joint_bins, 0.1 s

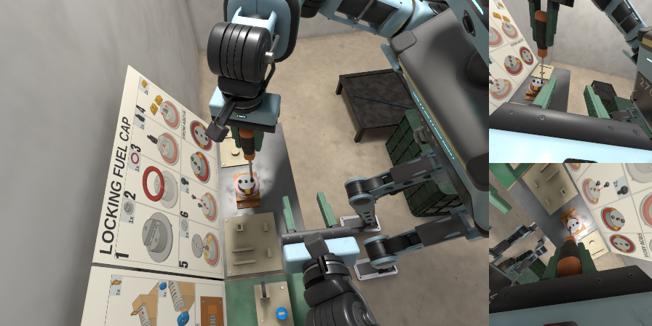R joints 149 8 -93 71 -67 98 -5, 545 -9 204, 0 0 -100, 93 -37 0, 29. L joints 82 54 -36 117 -54 57 -45, 459 117 171, -1 -97 -25, -100 1 1, 54. Torso joints 291. Base. Camera 558 311 649, 0 -53 -85, -99 11 -7

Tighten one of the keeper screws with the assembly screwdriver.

126 128 131 127 126 130 87 0 128 128 128 128 128 128 128 125 127 128 128 128
